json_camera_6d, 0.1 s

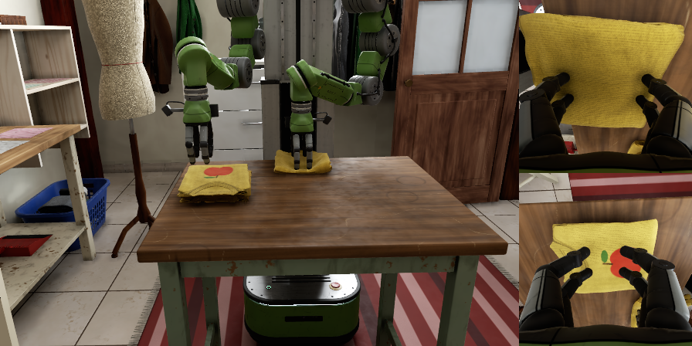R -154 -46 1067, 3 94 33, 2 -33 94, 42, tips 18 -29 146, 18 29 147, -18 29 147, -18 -29 146. L 129 -43 1251, 3 93 36, -1 36 -93, 103, tips 19 60 146, 18 -60 146, -18 -59 146, -18 59 147. Base. Camera 1182, -3 -94 -33
{"right": {"position": [-0.154, -0.046, 1.067], "rotation": [-0.999, 0.023, 0.030, 0.021, -0.331, 0.944], "gripper": 0.042, "thumb": [0.018, -0.029, 0.146], "index": [0.018, 0.029, 0.147], "middle": [-0.018, 0.029, 0.147], "ring": [-0.018, -0.029, 0.146]}, "left": {"position": [0.129, -0.043, 1.251], "rotation": [0.999, -0.028, -0.016, -0.005, 0.359, -0.933], "gripper": 0.103, "thumb": [0.019, 0.060, 0.146], "index": [0.018, -0.060, 0.146], "middle": [-0.018, -0.059, 0.146], "ring": [-0.018, 0.059, 0.147]}, "base": [0.000, 0.000, 0.000]}

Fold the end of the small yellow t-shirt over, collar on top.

{"right": {"position": [-0.154, -0.046, 1.066], "rotation": [-0.999, 0.023, 0.030, 0.021, -0.331, 0.943], "gripper": 0.042, "thumb": [0.018, -0.029, 0.146], "index": [0.018, 0.029, 0.147], "middle": [-0.018, 0.029, 0.147], "ring": [-0.018, -0.029, 0.146]}, "left": {"position": [0.130, -0.049, 1.250], "rotation": [0.999, -0.032, -0.017, -0.005, 0.364, -0.931], "gripper": 0.102, "thumb": [0.019, 0.059, 0.147], "index": [0.018, -0.059, 0.147], "middle": [-0.018, -0.060, 0.146], "ring": [-0.018, 0.060, 0.147]}, "base": [0.000, 0.000, 0.000]}
